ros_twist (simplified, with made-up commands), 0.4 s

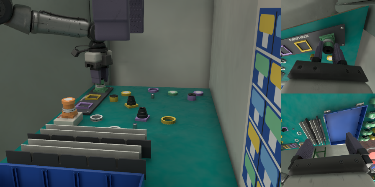R 385 -229 280, 0 0 -100, 0 -100 0, 94. L 156 390 54, 0 0 -100, 42 91 0, 29. Base. Camera 467 -595 302, -15 95 -29, 99 16 -1

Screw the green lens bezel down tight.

right_twist: {linear: {x: 0.000, y: 0.000, z: 0.000}, angular: {x: 0.00, y: 0.00, z: 0.00}}
right_gripper: {position: 0.094}
left_twist: {linear: {x: 0.000, y: 0.000, z: 0.000}, angular: {x: 0.01, y: 0.00, z: -0.24}}
left_gripper: {position: 0.023}
cmd_vel: {linear: {x: 0.000, y: 0.000}, angular: {z: 0.000}}
